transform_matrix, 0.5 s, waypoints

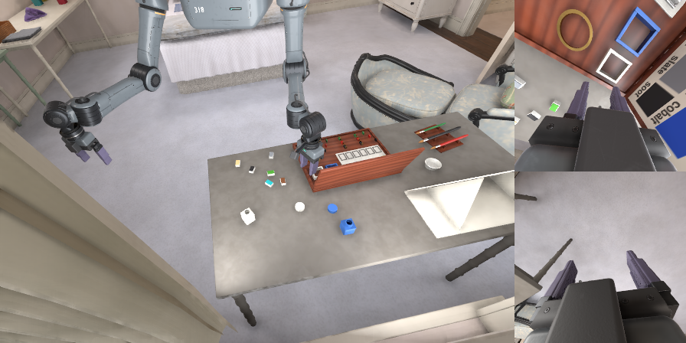R 519 -439 167, 0 0 -100, 0 -100 0, 94. L 349 363 68, 1 1 -100, 69 73 1, 42. Base. Camera 992 375 789, -62 -22 -75, -23 97 -9
right matrix: 1.000 0.000 -0.001 0.519 0.000 -1.000 0.000 -0.439 -0.001 0.000 -1.000 0.167; gripper: 0.094
left matrix: -0.727 0.687 0.009 0.349 0.687 0.727 0.010 0.363 0.001 0.013 -1.000 0.068; gripper: 0.042
base: 0.000 0.000 0.000

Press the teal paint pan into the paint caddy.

right matrix: 1.000 0.000 0.000 0.519 0.000 -1.000 0.000 -0.439 0.000 0.000 -1.000 0.167
left matrix: -0.903 0.430 0.002 0.405 0.430 0.903 -0.003 0.216 -0.003 -0.002 -1.000 0.062
